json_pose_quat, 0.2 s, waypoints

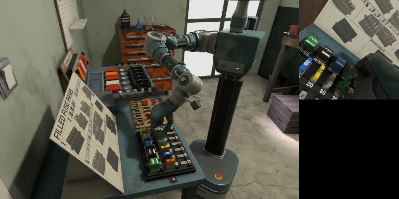R 635 -73 75, 0 -1 -100, 75 -66 1, 12, tips 16 29 123, 16 67 125, 7 45 63, -10 43 56, -22 42 51. Camera 1115 226 556, -70 -51 -51, -59 81 0
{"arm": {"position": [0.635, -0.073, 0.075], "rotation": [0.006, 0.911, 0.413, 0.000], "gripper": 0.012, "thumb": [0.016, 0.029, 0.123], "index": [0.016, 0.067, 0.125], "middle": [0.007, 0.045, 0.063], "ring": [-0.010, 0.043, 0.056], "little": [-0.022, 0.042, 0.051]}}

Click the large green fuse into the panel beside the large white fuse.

{"arm": {"position": [0.635, -0.073, 0.062], "rotation": [0.005, 0.910, 0.415, 0.003], "gripper": 0.000, "thumb": [0.018, 0.049, 0.117], "index": [0.018, 0.047, 0.119]}}
